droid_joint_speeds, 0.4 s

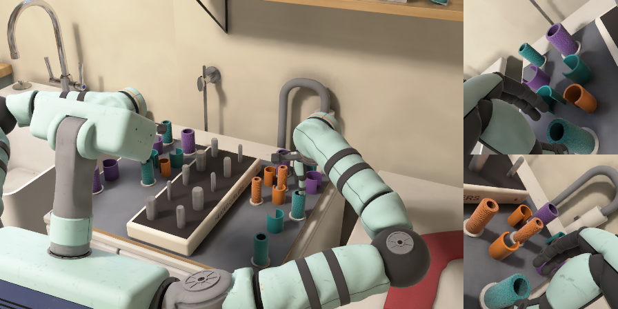R joints 102 92 -57 110 115 -82 50, 582 -270 952, 1 0 -100, 94 34 1, 41, tips 13 12 104, 18 66 105, 4 66 105. L joints 126 62 -79 109 114 -116 131, 588 126 945, 1 1 -100, -94 -34 -1, 40, tips 13 -13 104, 18 -66 106, 4 -66 105. Torso joints 83. Base. Camera -369 -474 1591, 81 31 -50, 36 -93 -1

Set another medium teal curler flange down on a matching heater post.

[0.00, 0.00, 0.00, 0.00, 0.00, 0.00, 0.00, 0.49, 0.000, 0.000, 0.000, 0.000, 0.000, 0.000, 0.000, 0.000, 0.000, -0.15, -0.01, -0.03, 0.09, -0.19, 0.11, 0.06, 0.66, 0.000, -0.018, 0.000, 0.000, 0.021, 0.000, 0.000, 0.016, 0.000, 0.000, 0.000, 0.000, 0.000]
